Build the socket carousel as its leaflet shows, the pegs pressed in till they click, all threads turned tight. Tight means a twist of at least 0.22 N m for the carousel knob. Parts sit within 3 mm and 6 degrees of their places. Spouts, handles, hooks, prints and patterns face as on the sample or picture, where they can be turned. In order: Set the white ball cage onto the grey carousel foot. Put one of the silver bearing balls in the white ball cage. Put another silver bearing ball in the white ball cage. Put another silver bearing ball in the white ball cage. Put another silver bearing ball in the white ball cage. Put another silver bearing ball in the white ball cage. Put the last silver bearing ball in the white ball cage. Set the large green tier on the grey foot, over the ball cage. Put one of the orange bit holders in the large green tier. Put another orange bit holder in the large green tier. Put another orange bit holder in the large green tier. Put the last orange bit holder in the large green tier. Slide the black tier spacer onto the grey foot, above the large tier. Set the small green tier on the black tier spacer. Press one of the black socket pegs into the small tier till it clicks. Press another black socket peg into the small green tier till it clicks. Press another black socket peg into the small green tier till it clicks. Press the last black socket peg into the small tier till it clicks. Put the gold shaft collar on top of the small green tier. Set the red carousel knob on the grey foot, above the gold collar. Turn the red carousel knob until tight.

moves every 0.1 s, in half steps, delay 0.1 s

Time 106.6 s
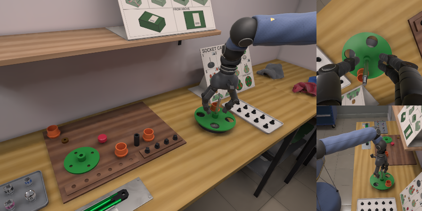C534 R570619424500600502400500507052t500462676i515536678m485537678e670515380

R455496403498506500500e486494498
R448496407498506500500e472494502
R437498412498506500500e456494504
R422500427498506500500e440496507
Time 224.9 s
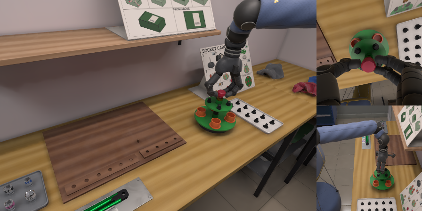C534 R574605433500600499600500507030t500469659i515522660m485521661e666504371

R497496496500600498500t500510497i500493498m500494497
R498498498500600500500t500508497i500494498e507526523
R498496498502600500500t500508497i500493498m500492497
R500496498502598498500
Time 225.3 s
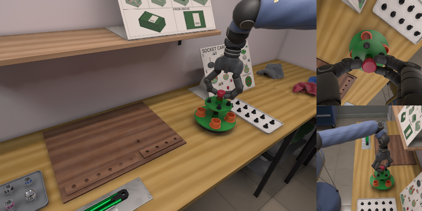C534 R574605433499600500578500438026t500473658i515520660m485522660e669509375

R498498498500598498500m500491496
R498496498500600500500e505522519
R498496500500600500500
R498496500500600500500e502520516
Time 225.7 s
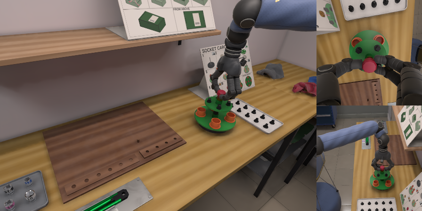C534 R575605433499600500518500402026t500473658i515520660m485523660e671513378

R498498500500600498500
R498498500500600498500
R498496500500598500500e502516514
R500496502502598500500e501506506
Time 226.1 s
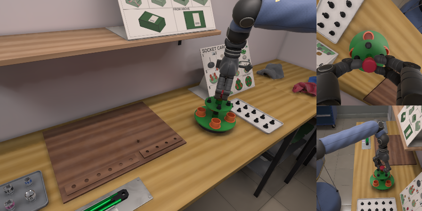C534 R575605433499600500447500415026t500473658i515520660m485523660e672517381

R500498500502596498500e496502503
R500498500500596498500e496502503
R500496502500596500500e498502502
R500496502500596500500e498502502
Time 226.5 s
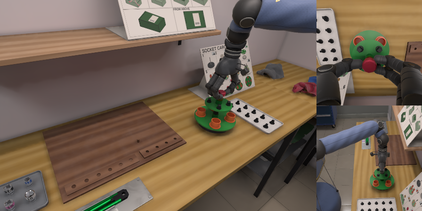C534 R574605432500600501405500470026t500473658i515520660m485522660e671516381

R500498502500596500500e498502502
R500498502500596500500e496502503
R502496500500596500500e496502503
R502498500500596498500e496502503
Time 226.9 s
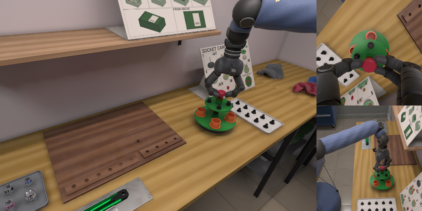C534 R574605432500600501408500539026t500473658i515520660m485522660e671516381

R502498500500594498500e496502503
R502496500500596500500e498502502
R502496500500598500500e500504502
R504498499500592500500e498504502
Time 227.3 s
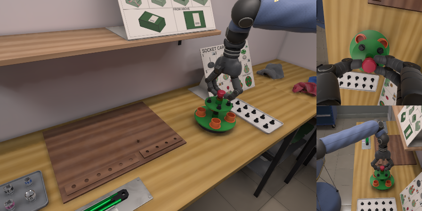C534 R574605433500600500454500589026t500473659i515520660m485522660e670516381

R504498499500562500500
hold
R504496497500504500500
hold
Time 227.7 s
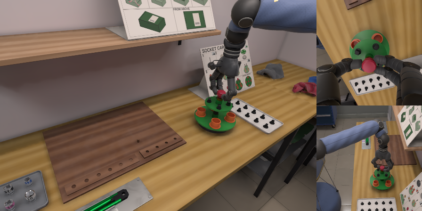C534 R574605433500600500480500598026t500473659i515520660m485522660e670516381

R500496498
hold
hold
hold
R500496498500500500500
hold
Ri500494497m500492497
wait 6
R501498496500498500500t500504498i500496498m500496498e500498498
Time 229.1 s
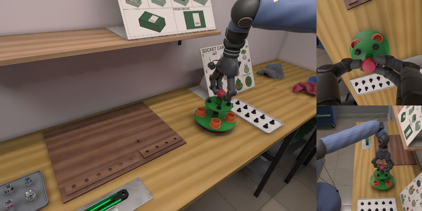C534 R574605433500600500480500598026t500472659i515519660m485522660e670516381

R503498495500494500500t500501500i500499500m500499500e499490492
R504496497500486500500t500499500i500501500m500501500
R504496497500474500500t500497500i500502500m500502500
R504498497500446500500t500496500i500503500m500503500
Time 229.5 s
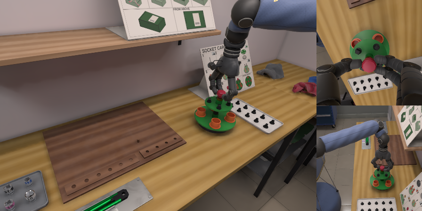C534 R574605433500600500470500595030t500471659i515522660m485523661e670514379

R502498498500416500500t500496500i500507500m500506500e497488490
R499498496500402500500t500499500i500507500m500505500
R497496496500398502500t500501499i500506499e494482487
R500498498500400502500t500502500i500502500
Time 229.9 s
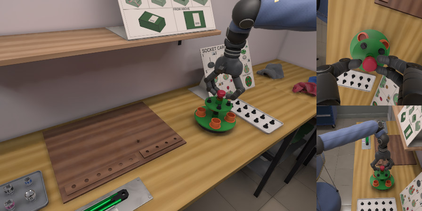C534 R575605433500600500417500556038t500468659i515529660m485528661e669511376

R500498498500400500500t500502500e494484487
R500498498500398500500i500499500
R500496498500400500500m500500499e489480483
R500496498500400500500i500499500
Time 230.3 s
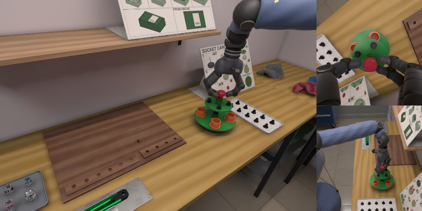C534 R575605433500600500401500485037t500470659i515529660m485529660e668506373

R500496498500400500500e489480481
R500498498500400502500
R498496498500398502500e487480482
R498496498500400500500
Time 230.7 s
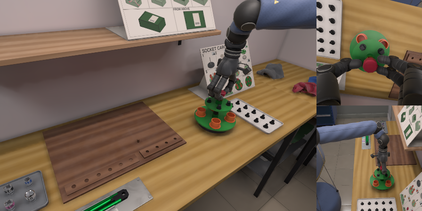C534 R575605433499600500437500422036t500470659i515529660m485529660e666502368

R498496498500400500500e481478481
R500498498500400502500
R500496498500400502500
R499496496500402500500e491496495
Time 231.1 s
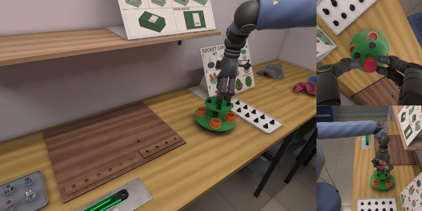C534 R574605433499600500506500400036t500470659i515529660m485529660e662497364

R497496496500404500500e494502503
R498498498500404502500e499504506
R500498498500404502500e499504504
R499496496500404500500e499504504
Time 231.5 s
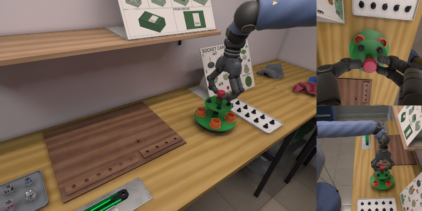C534 R574605433499600499570500428036t500470659i515529660m485529660e662496363

R497496494500404500500e497504505
R497496496500404500500e499504506
R499498496500404502500e499504504
R499496496500404502500e499502504
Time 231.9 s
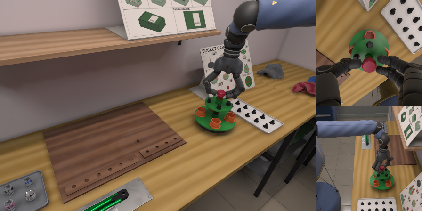C534 R574605433500600499600500491036t500470659i515529660m485529660e662496363

R499496496500404500500e499504504
R499496496500404500500e497504507
R499498496500404500500e499504504
R499498496500406502500e499504504
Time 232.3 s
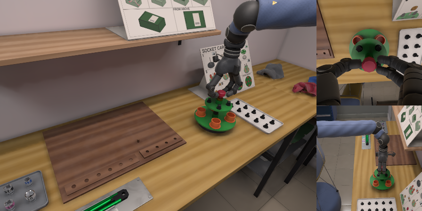C534 R574605433500600500582500558036t500470659i515529660m485529660e661496363

R500498498500434500500
R500496498500472500500
hold
hold
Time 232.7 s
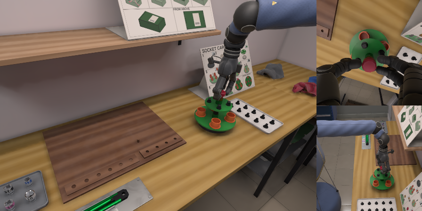C534 R574605433500600500561500579036t500470659i515529660m485529660e661496363

R500498498500502500500t500502500i500497500m500498500e507514517
R500498498500504500500t500505500i500495500m500495500e511520523
R500498498500506500500i500495500
R499498496500508500500t500499500i500495500m500495500
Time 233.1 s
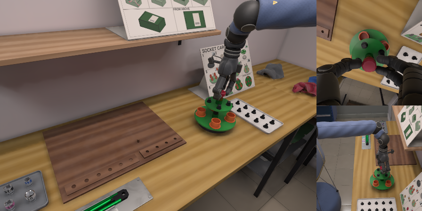C534 R574605433500600500563500578030t500472659i515525660m485525660e663498365

R500496498500516500500i500495500m500495500
R500498498500528500500i500500499
R498498498500558498500t500501499i500499499m500501500
R498498498502586498500t500504499i500498499m500499500
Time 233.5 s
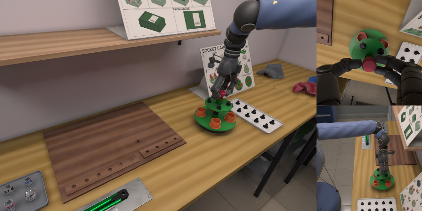C534 R574605433500600499580500560030t500471659i515523660m485522660e664500367

R498496498502600500500t500507498i500495499m500497499
R500496498500604500500t500508497i500494498m500494497e514528526
R500498498500602500500
R498498498500600498500t500508497i500494498m500493497
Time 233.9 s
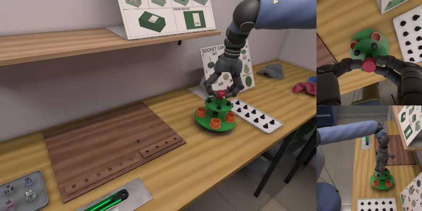C534 R574605433500600500600500491027t500473658i515521660m485522660e667505372

R500496498500600498500
R500496498500600498500e507522519
R500498498502600500500
R500496500502600500500
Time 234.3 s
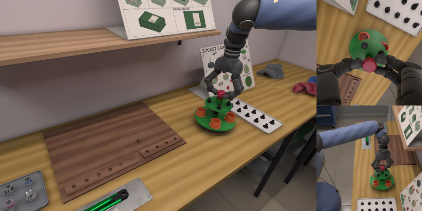C534 R574605433500600500568500427026t500473658i515521660m485522660e669510376

R500496500500600500500e503522520
R500498500500598498500
R500498498500598498500
R500496500500598500500e504522516
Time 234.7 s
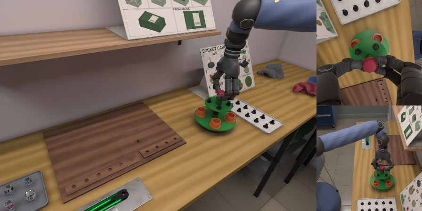C534 R574605433500600500501500400026t500474658i515521660m485523660e670514379

R500498500500600500500
R500498498500602500500e502516512
R500498500500600500500e499508508
R500496498500598498500e499504504
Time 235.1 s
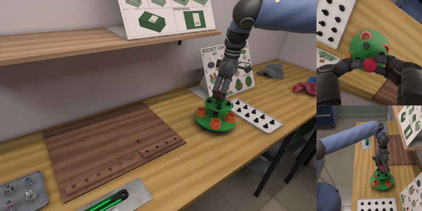C534 R575605433499600500434500425026t500474658i515522660m485523660e671517381

R500496498500598498500e497504505
R500498498500600500500e498502502
R500498498500600500500e500502502
R500496498500598500500e498502502
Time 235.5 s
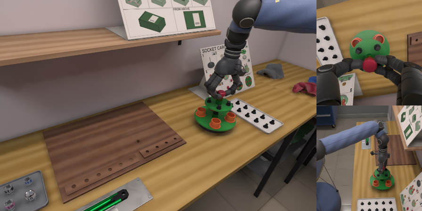C534 R575605433500600500401500488026t500474658i515522660m485523660e671517381

R500498498500598498500e496502503
R500498498500600498500e496502503
R500498498500600498500e496502503
R500498498502600500500e498502502
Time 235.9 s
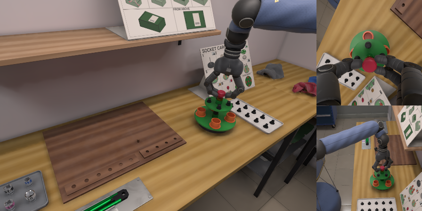C534 R574605432500600500418500557026t500474658i515522660m485523660e671516381

R500498498502600500500e498502502
R500496498500600500500e498504502
R500498498500596500500e496504503
R502498498500568500500
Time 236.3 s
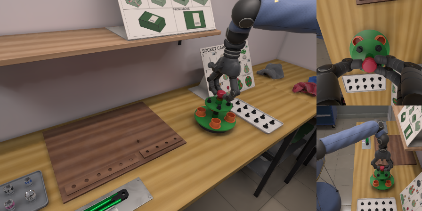C534 R574605433500600500476500597026t500473658i515521660m485522660e671516381

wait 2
R502496498500500500500
hold
R500498498
hold
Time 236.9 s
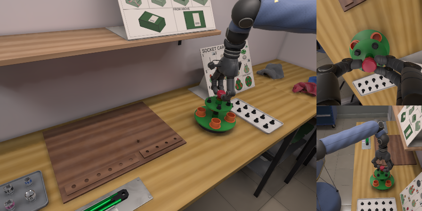C534 R574605433500600500489500599026t500473658i515521660m485522660e671517381

Rm500492496
hold
R500498498500500500500
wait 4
R502496498500498500500t500504498i500497499m500496498e498496498
R502496498500494500500t500501500i500499500m500499500e497490492
R502496498500486500500t500499500i500501500m500501500e497492494
R502496498500474500500t500498500i500503500m500503500
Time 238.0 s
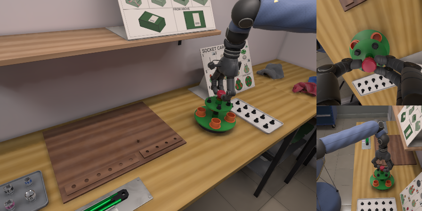C534 R574605433500600500486500599028t500472659i515522660m485523660e670515380

R502498498500446500500t500496500i500504500m500504500
R502498498500416500500e497488490
R499498496500402500500i500502500
R497496496500400502500t500500499e494482485
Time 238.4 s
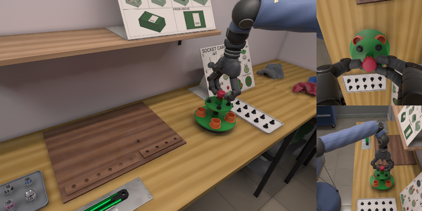C534 R575605433500600500443500582035t500469659i515526660m485526660e670512378

R500496498500400500500t500501500i500502500m500501500
R502496498500398500500m500501500
R500496498500398502500t500501500m500501500e494484487
R500498498500400502500t500501500m500501500
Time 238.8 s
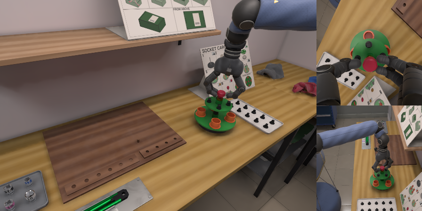C534 R575605433500600500403500523036t500469659i515528660m485527660e668508374

R500496498500400500500e489480483
R500498498500402500500
R498496498500400500500e487480484
R498498498500400502500
